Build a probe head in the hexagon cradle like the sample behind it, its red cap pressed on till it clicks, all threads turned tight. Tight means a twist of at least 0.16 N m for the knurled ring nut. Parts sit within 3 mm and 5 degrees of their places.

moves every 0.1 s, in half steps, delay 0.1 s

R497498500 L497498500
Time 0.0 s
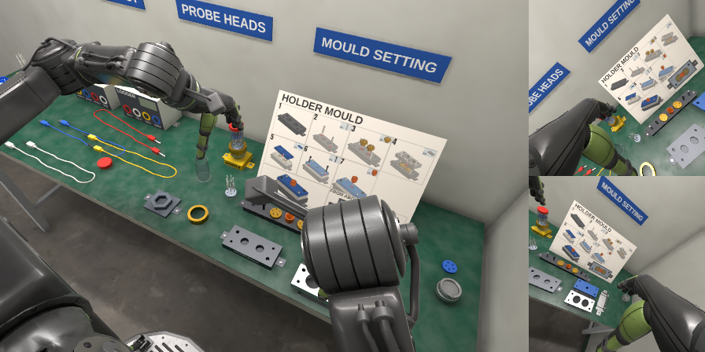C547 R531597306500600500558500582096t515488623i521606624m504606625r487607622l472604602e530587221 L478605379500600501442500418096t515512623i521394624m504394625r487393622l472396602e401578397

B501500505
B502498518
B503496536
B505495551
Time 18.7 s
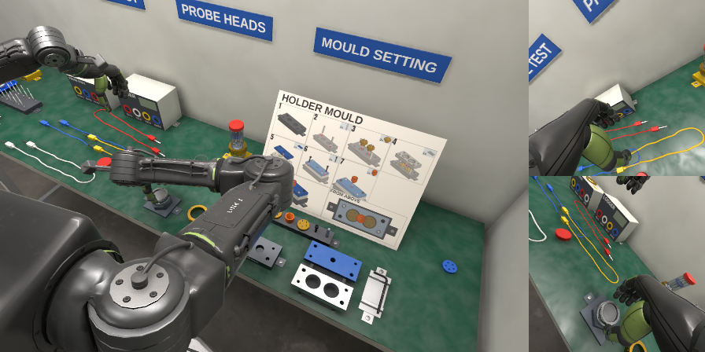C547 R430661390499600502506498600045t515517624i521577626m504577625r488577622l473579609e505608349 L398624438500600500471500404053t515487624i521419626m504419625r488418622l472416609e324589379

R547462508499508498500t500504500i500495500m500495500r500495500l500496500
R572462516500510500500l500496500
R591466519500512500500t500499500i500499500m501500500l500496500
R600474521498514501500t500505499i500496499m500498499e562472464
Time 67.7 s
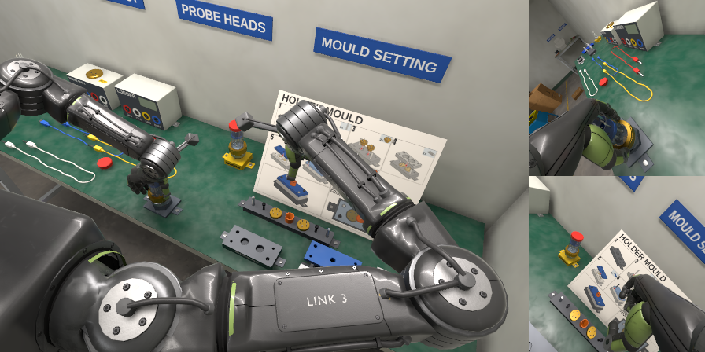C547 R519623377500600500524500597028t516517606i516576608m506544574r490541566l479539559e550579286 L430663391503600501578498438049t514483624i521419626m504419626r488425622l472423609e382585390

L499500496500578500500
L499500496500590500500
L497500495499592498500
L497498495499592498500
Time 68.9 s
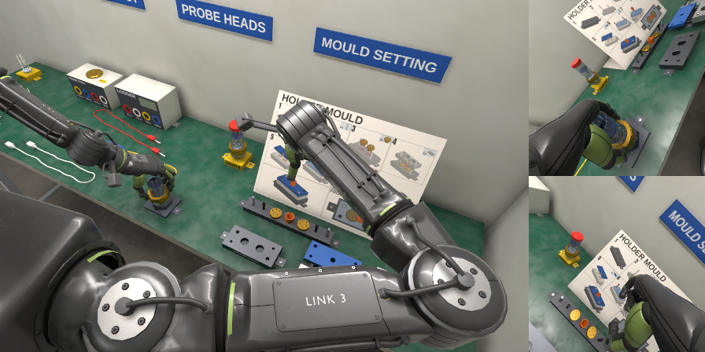C547 R519623377500600500524500597028t516517606i516576608m506544574r490541566l479539559e551579285 L429663390500600498414499450049t514482624i521419626m504418626r488425622l472423609e349568387

L493500497498546501500
L496500498500520500500
hold
hold
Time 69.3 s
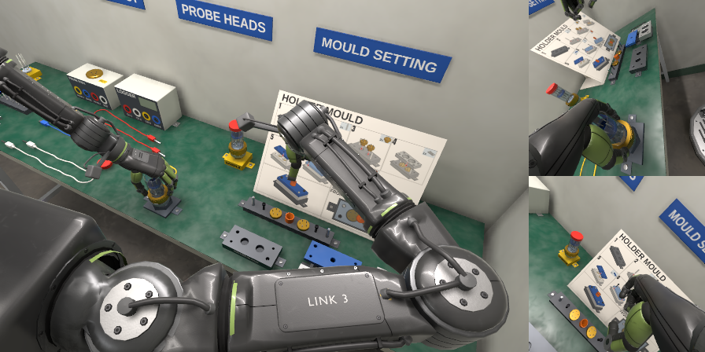C547 R519623377500600500524500597028t516517606i516576608m506544574r490541566l479539559e551579285 L429663390500600498401500485049t514482624i521419626m504418626r488425622l472423609e355559386

hold
Lt502493499i500506499m500504499e498504501
L496500498t500499500i500501500m500501500
Lt500502500i500498500m500498500r500498500l500498500
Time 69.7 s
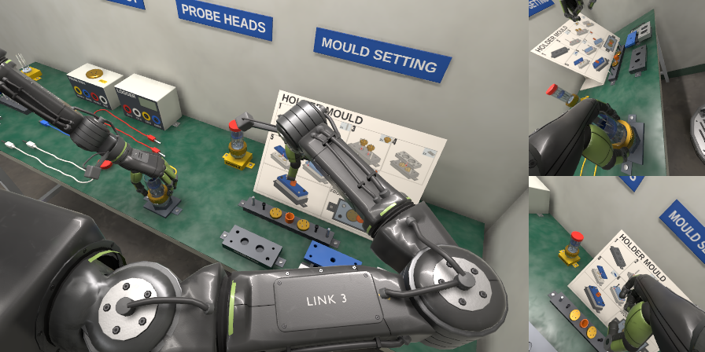C547 R519623377500600500524500597028t516517606i516576608m506544574r490541566l479539559e551579285 L429662390500600498401500485049t514482624i521418626m504418626r488425622l472423609e354559386

L496500498498494501500t500504500i500496500m500496500r500495500l500495500
L499502498498474501500t501509500i500495500m501495500r500489500l500490500
L500502497498452501500t501507500m501496500r500491500
L499500498500428503500i500501500m501498500
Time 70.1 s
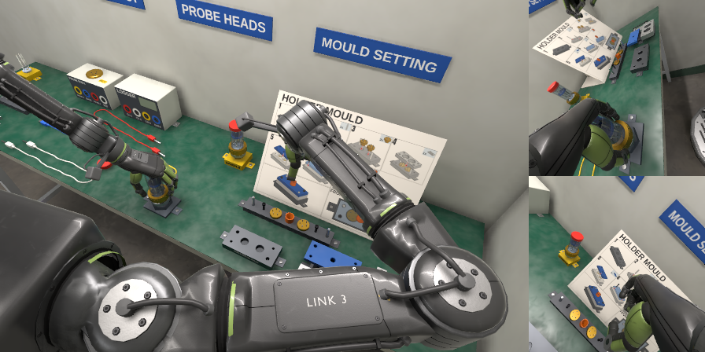C547 R519623377500600500524500597028t516517606i516576608m506544574r490541566l479539559e550579285 L429663389500600498403499478058t514487624i521414625m504413626r487420622l472417609e350563387

L500498503501410502500m500503500e483590507
L502498503503398500500
L506498501503390500500i500502500e569552518
L504500499501384502500
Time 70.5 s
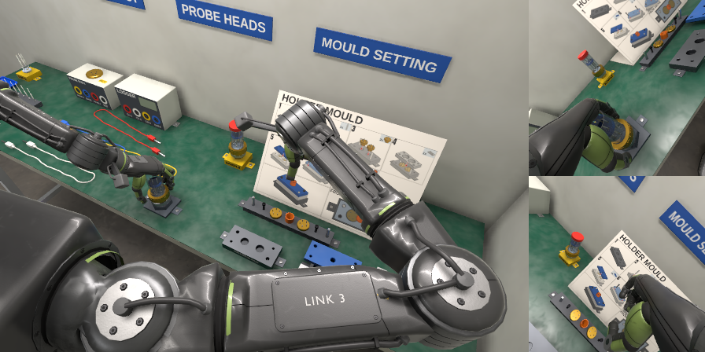C547 R518623377500600500524500597028t516517606i516576608m506544574r490541566l479539559e550579286 L429663390501600497443498418062t514491624i521414625m504414626r487414622l472412609e350584389

L502500499501384504500e606544512
L500500500501386504500
L500500500501386504500e597542496
L497500500501388504500e586520494
